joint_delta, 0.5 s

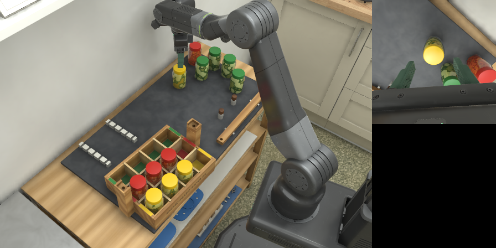R joints 23 48 56 0 76 -52, 608 -304 155, 0 0 -100, 48 -88 0, 72. Torso joints 426. Base. Camera 158 679 1056, 25 -59 -77, -91 -42 3

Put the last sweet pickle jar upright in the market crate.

R500525529500446500492 B500500500
